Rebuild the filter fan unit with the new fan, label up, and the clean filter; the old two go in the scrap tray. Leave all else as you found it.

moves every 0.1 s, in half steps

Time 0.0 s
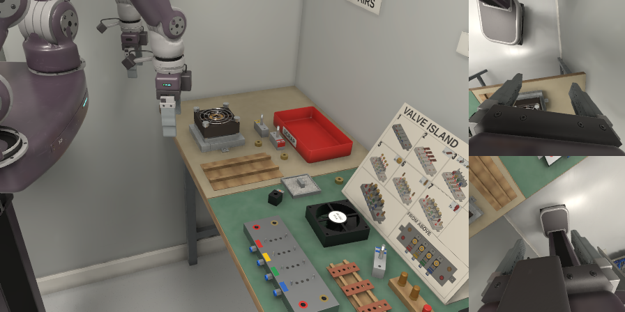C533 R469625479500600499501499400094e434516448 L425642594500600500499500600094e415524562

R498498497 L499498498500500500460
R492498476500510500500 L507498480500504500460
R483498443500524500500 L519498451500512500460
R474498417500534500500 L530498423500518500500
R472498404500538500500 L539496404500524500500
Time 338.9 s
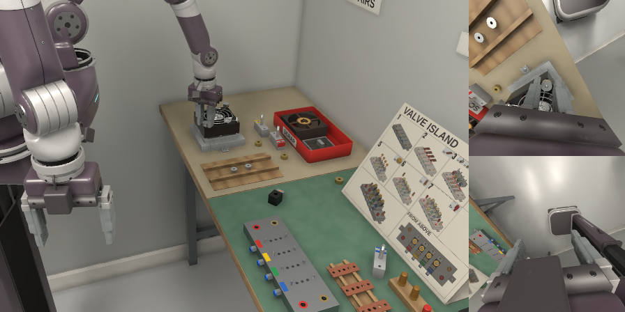C533 R441625385500600500400500493094e422504403 L482675568500600501405500530026e453557550

L497498500499382498500
L497500500499382498500
L499500498500384500500
L499498498500384500500
L497498500499384498500
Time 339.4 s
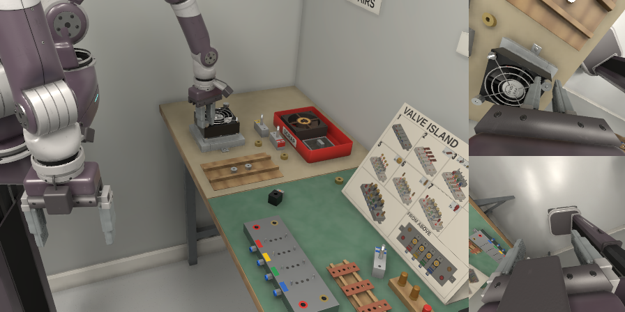C533 R441625385500600500400500493094e422504403 L482675568500600500432500427026e454557550

L498498501499384498500
L500498500500384500500
L499498498500384500500e496502495
L497498500500392500500
L497496500500434500500
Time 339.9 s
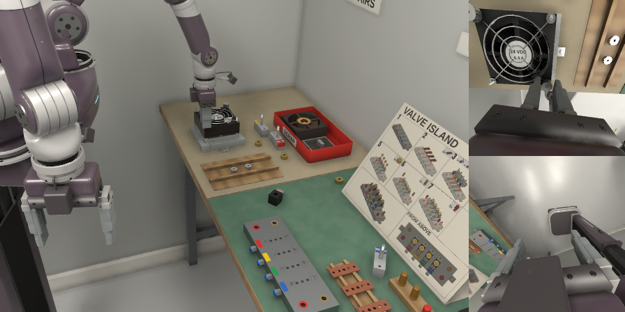C533 R441625385500600500400500493094e422504404 L482675568500600500528500404026e453557550

L497498500500484500474
L497500500500546500500
L498500501500594500500
L498500501502612499500
L500500500502616499500
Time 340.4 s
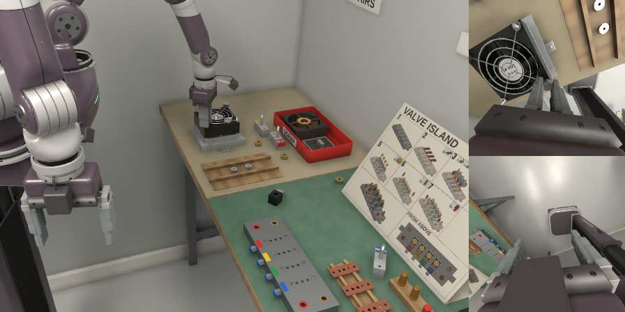C533 R441625385500600500400500493094e422504404 L482675568500600500463500407018e453557550

L499500498500618500500
L499500498500618500500
L499500498500616500500
L497500500500616500500
L497500500500616500500
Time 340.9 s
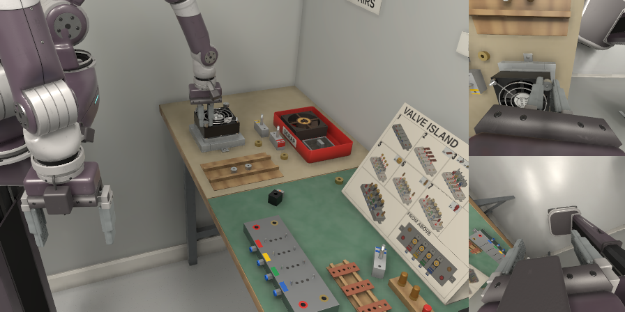C533 R441625385500600500400500493094e422504404 L482675568500600500400500492018e453557551

L497500500501616502500
L497500500503616500500
Re502500499 L496500498500618500500e495504496
L496500498500618500500
L496500498501616502500
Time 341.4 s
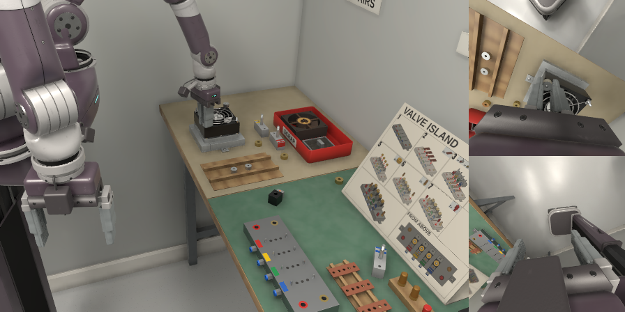C533 R441625385500600500400500493094e422504404 L482675568501600500449500586018e453557550

L496500498501616502500
L496500498501618502500
L496500501501618502500
L497500500500618500500
L500500500500618500500
